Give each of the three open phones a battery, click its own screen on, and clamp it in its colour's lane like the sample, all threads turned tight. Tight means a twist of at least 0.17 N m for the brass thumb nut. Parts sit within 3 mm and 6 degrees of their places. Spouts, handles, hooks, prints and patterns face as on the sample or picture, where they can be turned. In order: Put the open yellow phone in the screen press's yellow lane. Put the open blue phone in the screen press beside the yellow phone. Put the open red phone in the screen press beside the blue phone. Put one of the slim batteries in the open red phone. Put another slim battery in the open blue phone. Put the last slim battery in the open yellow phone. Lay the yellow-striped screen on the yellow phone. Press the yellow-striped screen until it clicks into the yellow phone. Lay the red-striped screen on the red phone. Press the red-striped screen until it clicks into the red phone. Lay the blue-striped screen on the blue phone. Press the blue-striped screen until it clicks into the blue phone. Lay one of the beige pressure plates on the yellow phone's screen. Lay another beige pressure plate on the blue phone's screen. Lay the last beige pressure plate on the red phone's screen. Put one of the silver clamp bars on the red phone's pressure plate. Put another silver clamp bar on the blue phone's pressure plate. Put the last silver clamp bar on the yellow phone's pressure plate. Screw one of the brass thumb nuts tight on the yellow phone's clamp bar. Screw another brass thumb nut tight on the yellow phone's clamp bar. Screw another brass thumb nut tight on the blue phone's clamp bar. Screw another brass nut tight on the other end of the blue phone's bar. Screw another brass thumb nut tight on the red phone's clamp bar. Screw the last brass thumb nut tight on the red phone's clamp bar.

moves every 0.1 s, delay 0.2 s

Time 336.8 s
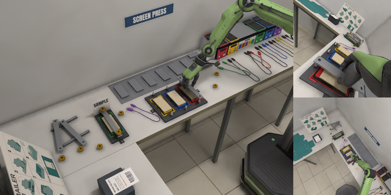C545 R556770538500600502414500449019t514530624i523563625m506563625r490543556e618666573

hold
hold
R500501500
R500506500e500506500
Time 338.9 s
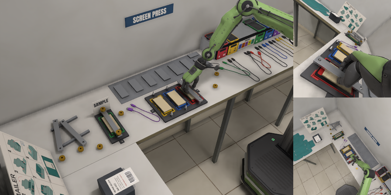C545 R556776538499600502414500449019t515530624i524563625m507564625r490543556e618671572

Rt500499500i500501500m500501500
Rt500498500i500502500m500502500
Rt500498500i500503500m500503500
Rt500497500i500504500m500504500
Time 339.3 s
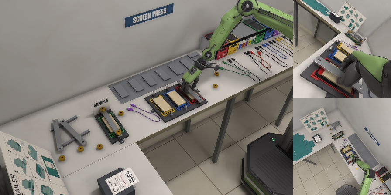C545 R556776538499600502414500449020t515529625i524564625m507564625r490543556e618672572

Rt500497500
Rr500499502
Rr500499505
R500496500499500501500r500499505
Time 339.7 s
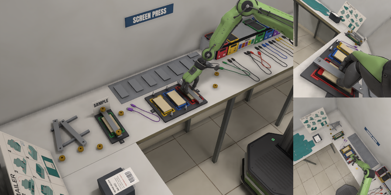C545 R556776538499600502414500449028t515526624i524568625m507568626r490543556e618672572

R500490501497500501500r500499505
R498483507495496500500r500499505
R494476515494491499500t500499500i500502500m500501500r500499505
R493479519495490499500t500498500i500503500m500502500
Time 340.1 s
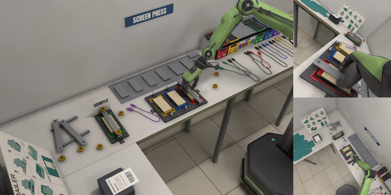C545 R556774538498600501414499449030t515524624i524569625m507569626r490542560e619671575

R496487517497492499500
R498494510
R499498504499499500500
hold
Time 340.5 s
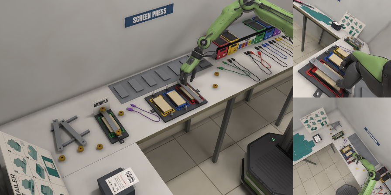C545 R554766545500600493421496438033t515523624i524571625m507571626r490540566e624672585

hold
hold
B502500500
B507500500
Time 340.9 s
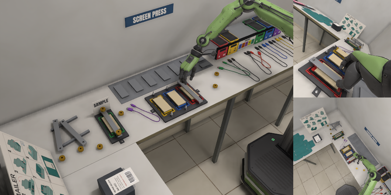C545 R554765546500600492422495438034t515522624i524571625m507571626r490540566e624673586

B514500500
B521500500
B527500500
B533500500
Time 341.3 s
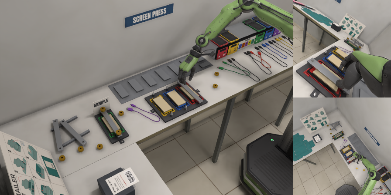C545 R553765545500600492422495438034t515522624i524571625m507571626r490540566e622673584

B539500500
B544500500
B549500500
B554500500
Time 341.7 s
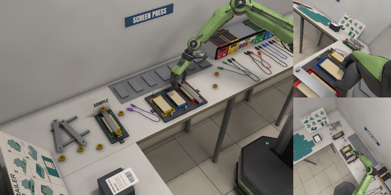C545 R539765537500600492422495438034t515522624i524571625m507571626r490540566e610673577

B559500500
B562500500
B564500500
B567500499
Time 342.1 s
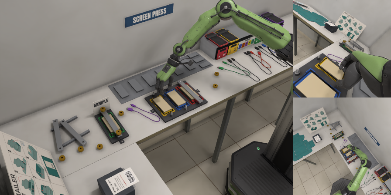C545 R522765527500600492422495438034t515522624i524571625m507571626r490540566e589673565

B570500499
B571500500
B572500500
B572500500
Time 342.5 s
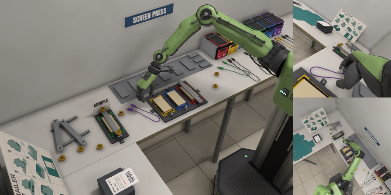C545 R497765512500600492422495438034t515522624i524571625m507571626r490540566e564673550

B572500500
B571500500
B569500500
B566500500
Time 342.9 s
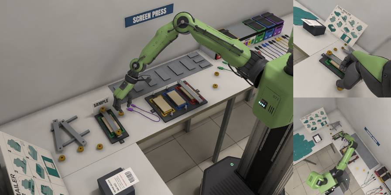C545 R466765494500600492422495438034t515522624i524571625m507571626r490540566e537673533

B563500500
B560500499
B557500499
B553500500
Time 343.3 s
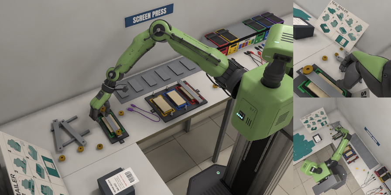C545 R441765479500600492422495438034t515522624i524571625m507571626r490540566e512673518

B547500500
R501499500 B542500500
B537500500
B531500500
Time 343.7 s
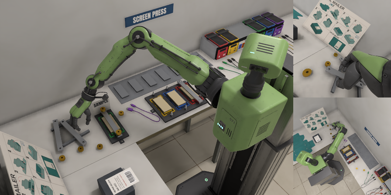C545 R420765467500600492422495438034t515522624i524572625m507571626r490540566e491673506

B524500500
B518500500
B512500500
hold
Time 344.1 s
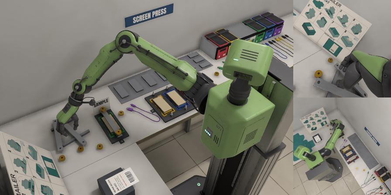C545 R409765460500600492422495438034t515522624i524572625m507571626r490540566e479673499

hold
hold
hold
hold
